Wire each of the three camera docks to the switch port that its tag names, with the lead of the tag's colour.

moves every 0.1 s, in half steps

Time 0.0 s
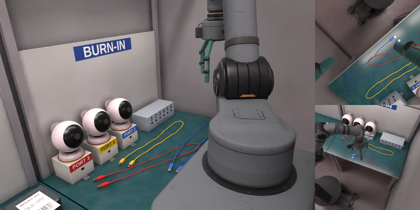C521 R551557463500600499445499417128e549470406

hold
B500496500
B500486500
B500472500
B499459500
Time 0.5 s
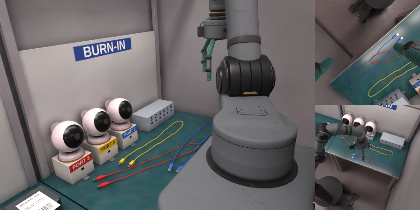C521 R555556469500600500445500417128e552470410

B499448499
B500441499
B500437499
B499438500
B499442500
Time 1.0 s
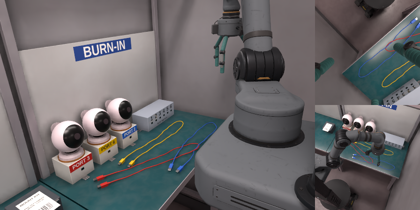C521 R574557496500600499445499417128e570470436

B500449500
B500458499
B500470500
B500484500
hold
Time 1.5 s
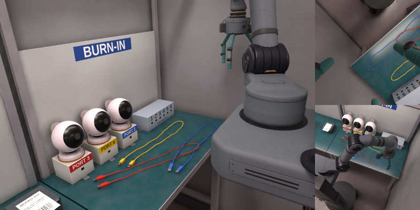C521 R584557511499600499445499417128e581470453

hold
hold
hold
hold
hold
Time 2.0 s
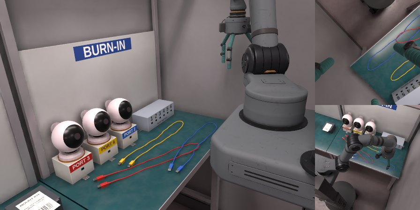C521 R584557510500600499445499417128e581470452

hold
hold
R500506500e500506500
R500518500e500518500
R500530500e500530500
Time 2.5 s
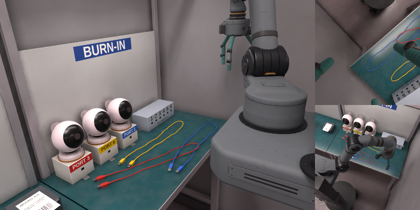C521 R583560509500600499445499417128e581472452

R500540500e500538500
R500550500e499542502
R500552500e499544502
R500546500e500544500
R500544500e500544500
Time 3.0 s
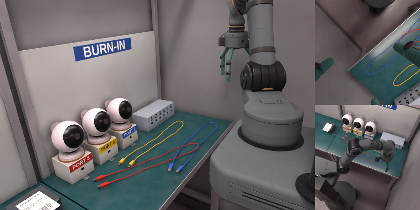C521 R583572509500600499445499417128e581483453

R500544500e500544500
R500542500e500542500
R500540500e500542500
R500538500e500542500
R500542500e500542500
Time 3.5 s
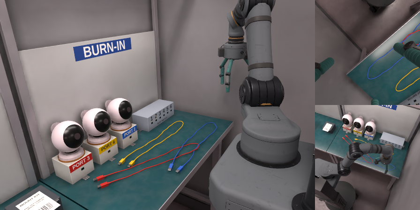C521 R583584509500600499445499417128e581494453

R500544500e500542500
R500544500e500542500
R500540500e500542500
R500540500e500542500
R500540500e500542500
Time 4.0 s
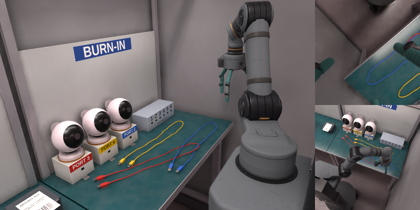C521 R583595509500600499445499417128e581506453

R500536500e501542498
R500526500e501538498
R500514500e501524498
hold
hold
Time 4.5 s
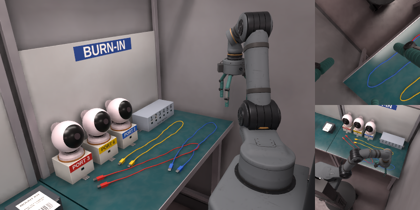C521 R583600510500600499445499417128e581513452

hold
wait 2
R500502500
R501504503501502498500
R503508508504502495500
R505512513506504492500
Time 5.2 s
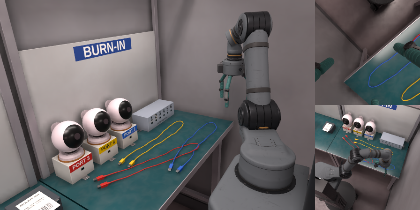C521 R584601510501600500444501417128e580513452

R504514520510506489500
R503516526513508486500
R500518533519508485500
R492518540522508486500e483498494
R482516547528508489500e483498494
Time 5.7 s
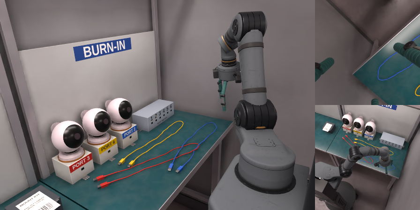C521 R584605518513598513439519423128e576513452

R469514551532506493500e479496492
R451512552534504499500e476496490
R426512551535502506500e473496491
R407512546535498515500e474496490
R385512536533496523500e474496490
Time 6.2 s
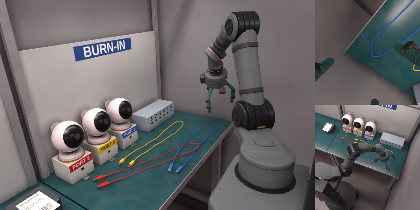C521 R568609531513590542436540434128e569512451

R365512522529492532500e476498490
R345514503524488543500e477500493
R335516483514488549500e480502499
R332516461505486554500e482506505
R334518440495484556500e485508508
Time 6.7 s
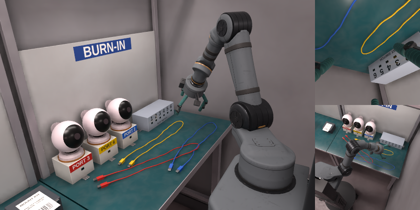C521 R528613530477580556428525435128e562513450

R345514425489484555500e487510509
R358512407481484553500e488512512
R377508401477486549500e489512510
R398504399473486542500
R415500404473486538500
